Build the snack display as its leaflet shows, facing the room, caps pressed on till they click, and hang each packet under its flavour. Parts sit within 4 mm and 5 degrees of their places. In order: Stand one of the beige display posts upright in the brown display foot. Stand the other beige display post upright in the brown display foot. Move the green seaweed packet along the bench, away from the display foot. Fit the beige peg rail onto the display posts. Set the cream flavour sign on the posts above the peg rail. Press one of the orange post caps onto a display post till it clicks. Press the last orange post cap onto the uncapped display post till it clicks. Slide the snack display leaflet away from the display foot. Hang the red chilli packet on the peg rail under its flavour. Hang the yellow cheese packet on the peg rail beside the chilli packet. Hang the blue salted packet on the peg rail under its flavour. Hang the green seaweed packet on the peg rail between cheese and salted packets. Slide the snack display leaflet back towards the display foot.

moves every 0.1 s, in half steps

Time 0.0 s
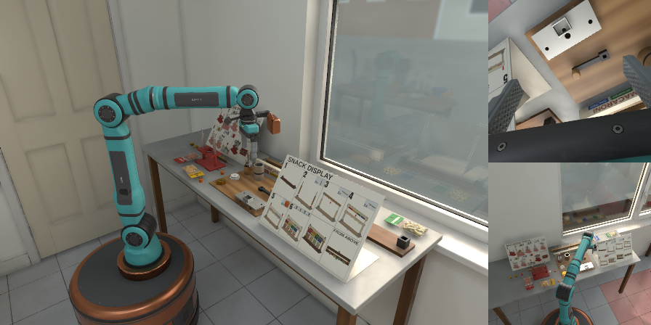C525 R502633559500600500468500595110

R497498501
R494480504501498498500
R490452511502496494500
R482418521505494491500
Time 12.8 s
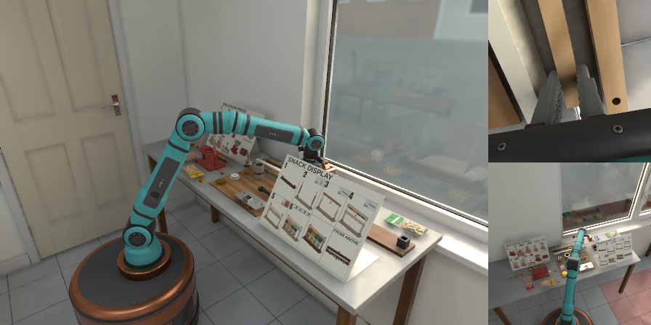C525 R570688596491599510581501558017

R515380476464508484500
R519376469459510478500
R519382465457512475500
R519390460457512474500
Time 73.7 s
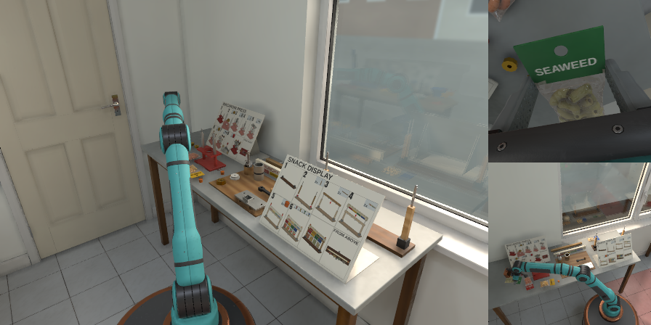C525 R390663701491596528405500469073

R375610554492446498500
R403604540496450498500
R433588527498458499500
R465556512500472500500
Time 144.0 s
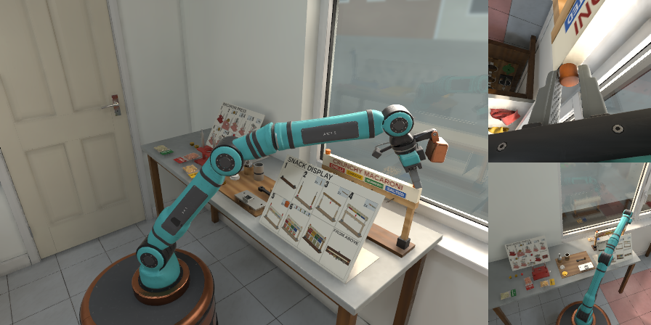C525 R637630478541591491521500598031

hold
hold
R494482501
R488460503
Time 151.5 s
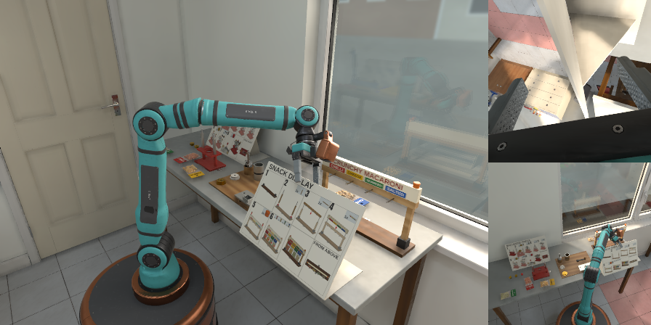C525 R550632486496576435569549553098

R493450548498492499500
R482442572500478497500
R464450594501464498500
R442466610503456500500
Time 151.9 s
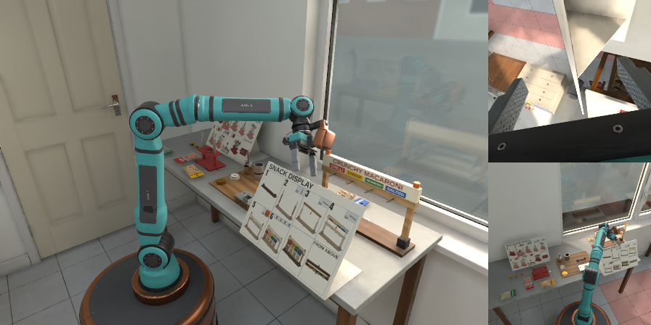C525 R548624495503575434564549559098

R425486619507452504500
R415500622508452506500
R407508623510452510500
R406516623512454511500
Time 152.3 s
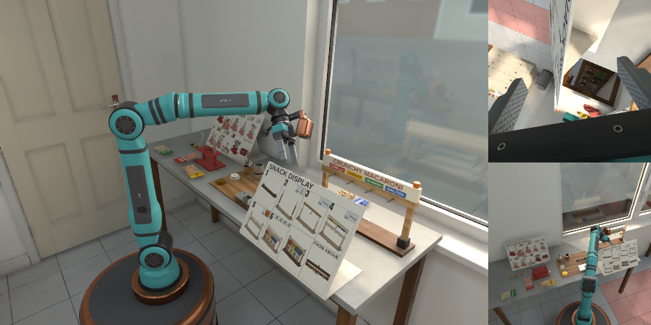C525 R536623514517578439545548575098

R403520622513454511500
R402524621514456511500
R401526621515458509500
R399528620513460508500
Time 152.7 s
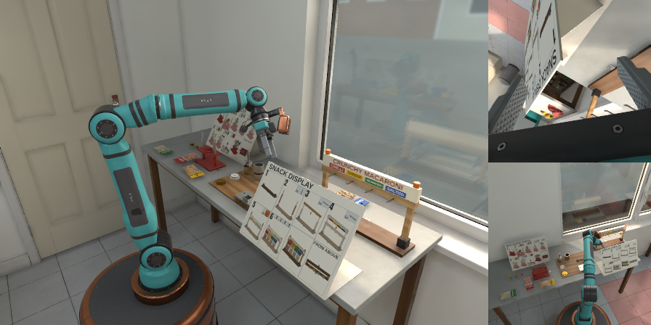C525 R521627533526582450523545586098

R399528620515462509500
R397528618514462507500
R399530619513462506500
R399530619512464505500
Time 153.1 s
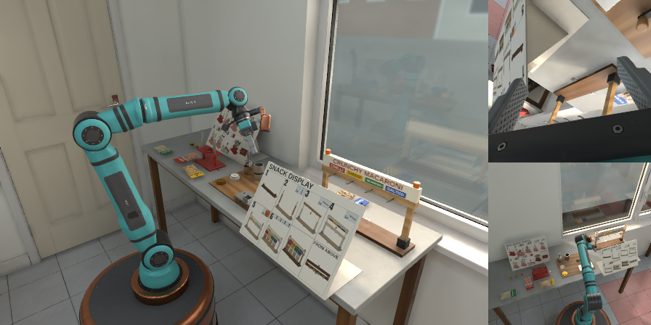C525 R506631552533586461502540591098

R399530619512464504500
R397532617510464502500
R397532617510466501500
R397532616510466499500
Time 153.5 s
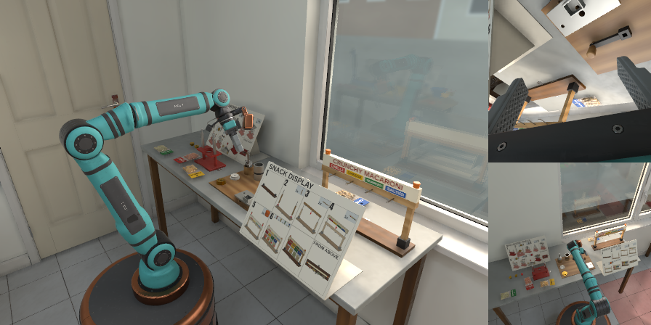C525 R490636571539588472484536592098

R398532618511468498500
R396532619511468496500
R397532618514468495500
R397532617514468494500
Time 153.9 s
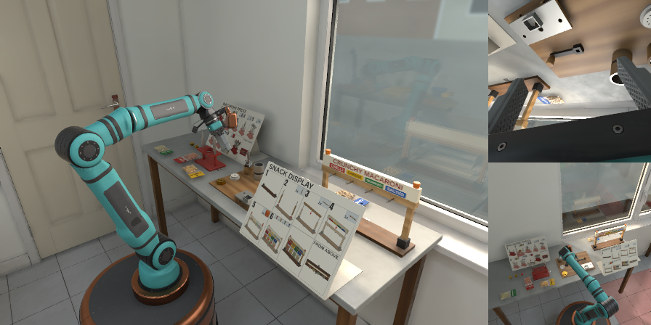C525 R475641589545588484469532589098

R396532616515468495500
R396534618516470493500
R396534618517472492500
R395536618519472493500
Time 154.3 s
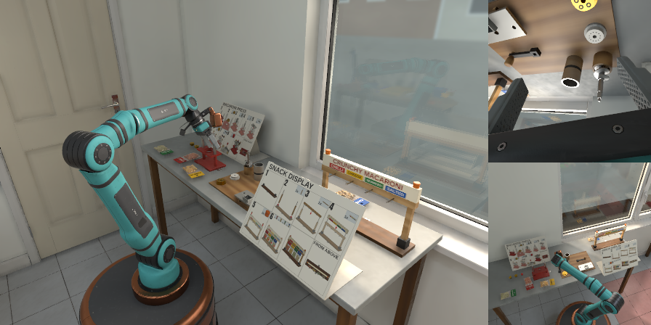C525 R459646607550586498456528585098

R394536618520472492500
R394536617522474494500
R392536617524474496500
R393536619524476496500
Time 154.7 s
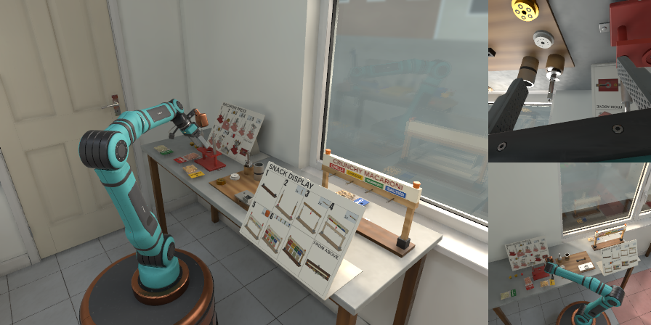C525 R443652626554583514445522581098

R391538617524476497500
R391538616524478498500
R391540616524482498500
R390540614524486499500
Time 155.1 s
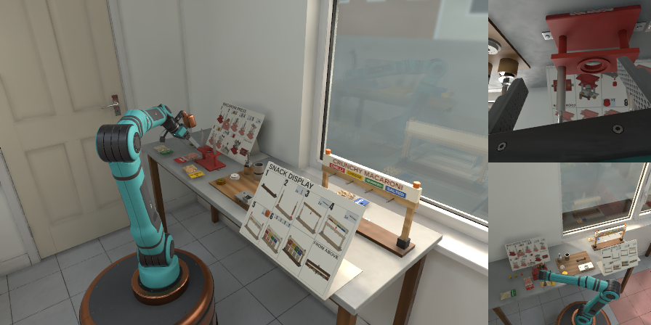C525 R426658644553579531436513576098

R392542613523492498500
R392544610523496498500
R394548609521498497500
R396554603520498499500
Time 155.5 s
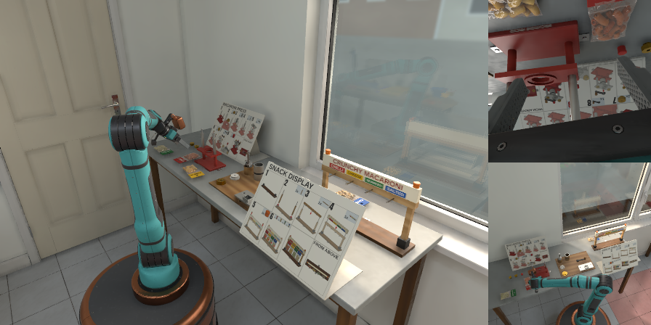C525 R410664661553574541434505575098

R418566590517498499500
R457580566
R490584545
R511574526
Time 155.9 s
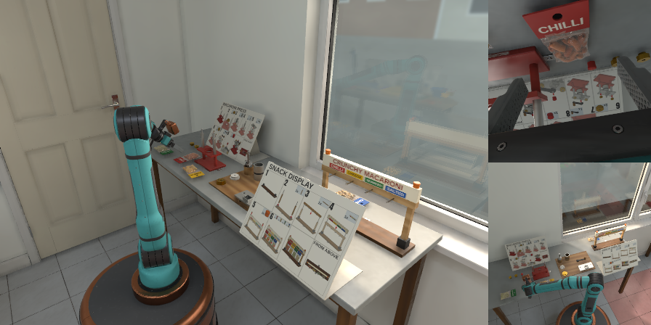C525 R400676674553571546434501575098

R514554515
R507530507501500501500
hold
hold
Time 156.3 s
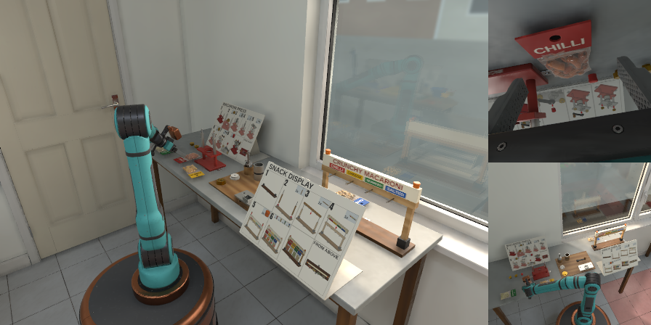C525 R402683676553571547434500575098

hold
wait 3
R501498496
hold
hold
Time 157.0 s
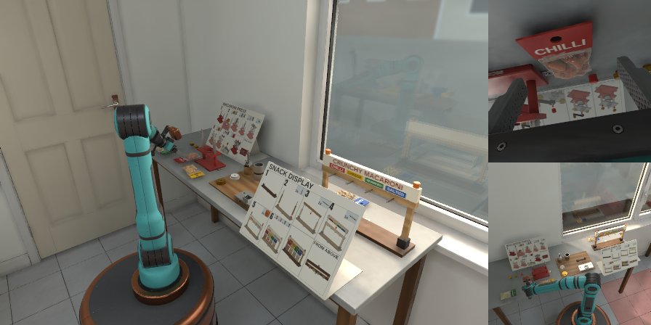C525 R402683676553571547434500575098

hold
hold
R507512498
R516524501
R519536503
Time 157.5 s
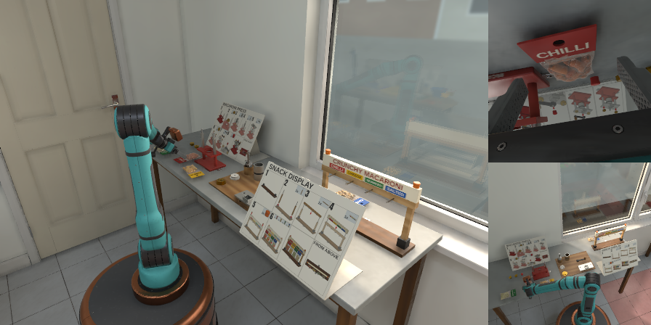C525 R404685676553571547434500575098

R519538506
R513538506
R510532506
R504520504
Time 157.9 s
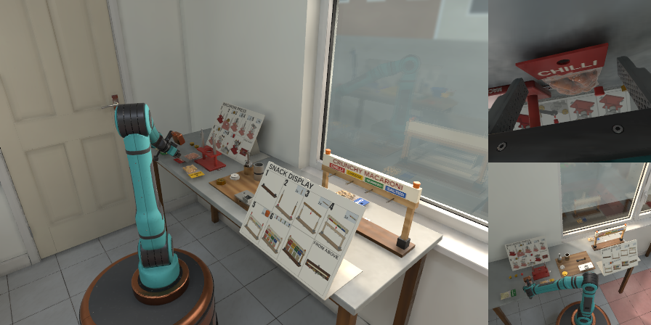C525 R406692677553571547434500575098

hold
R501502499
hold
hold
hold
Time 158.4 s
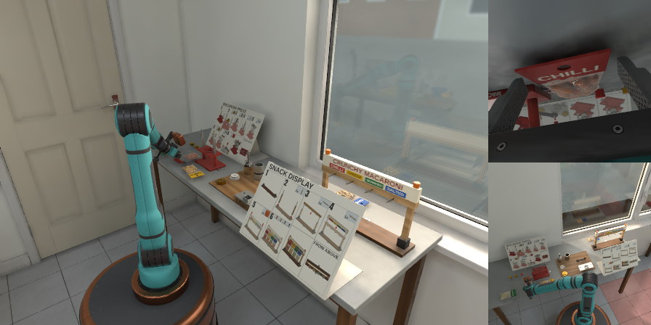C525 R406693677553571547434500575098

R499496499500500500469
hold
hold
hold
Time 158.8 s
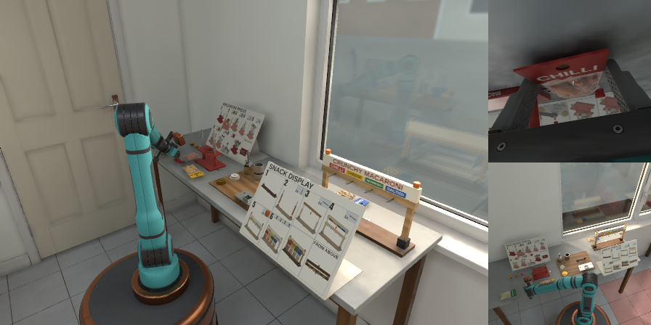C525 R406692677553571547434500575073

R500498497
hold
R500498497500500500493
hold
R499490499
R499448499
R497398497501500499500
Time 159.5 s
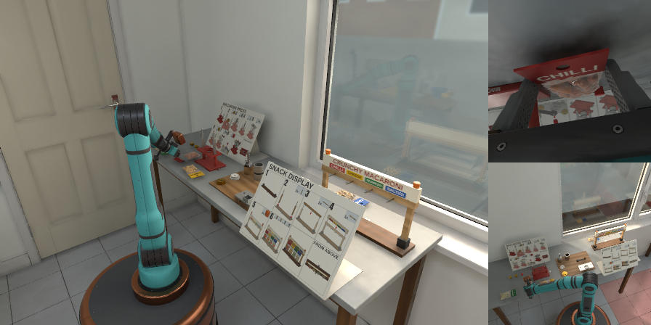C525 R406689678553571547434500575073

R497344495504500498500
R497312492506500500500
R501294487510502501500
R505286483514506502500
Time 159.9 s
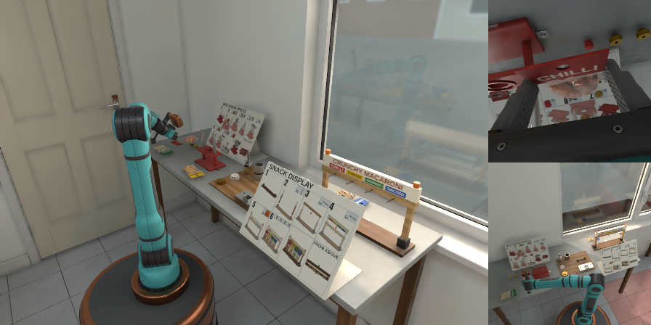C525 R406661677553569549434497575073

R513284474520516504500
R522286466526528510500
R534290453532538514500
R549296444538546517500
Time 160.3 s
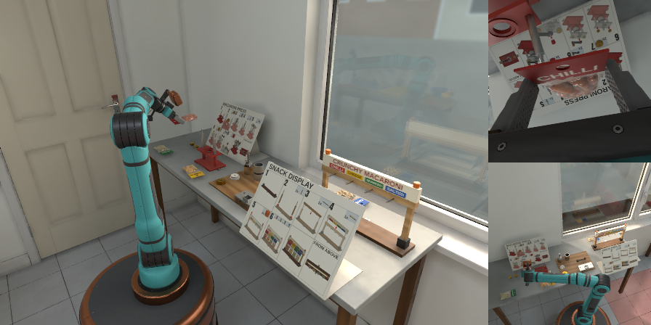C525 R410627671556566550446483582073

R565304431542550520500
R579314421543554522500
R596326411544556523500
R609338403546558524500
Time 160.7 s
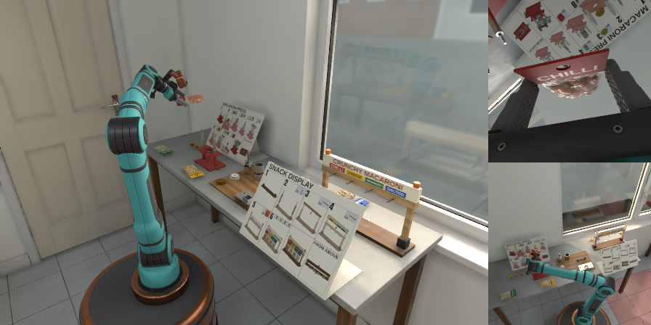C525 R423599660562562548474458587073

R623354394547560524500
R633368387546562522500
R644386380541562520500
R650402379539560518500
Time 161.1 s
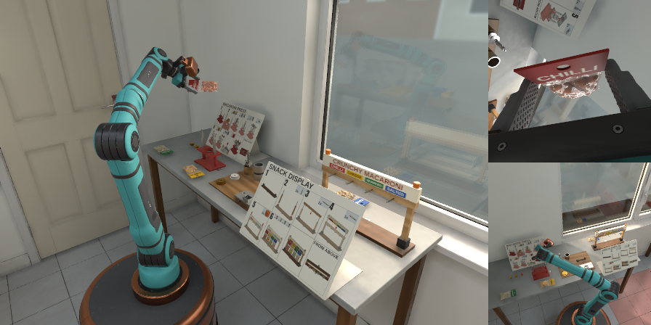C525 R444578642569560542509437577073

R650422380535558518500
R645438383531554515500
R639454387525552514500
R635468390520548513500
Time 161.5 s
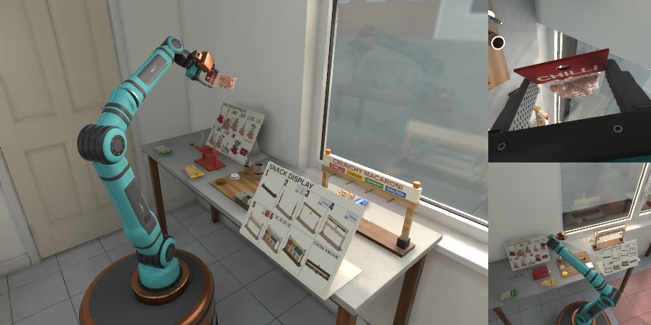C525 R467569624573561531535427559073

R633478392519548515500
R631490393517546515500
R630500393515546516500
R628510394514546517500
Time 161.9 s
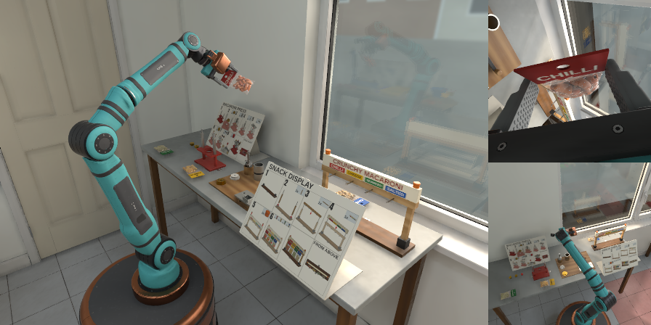C525 R487567608573565520554427541073

R629520394514546520500
R627528394515544520500
R626542390514546524500
R629554387515546526500
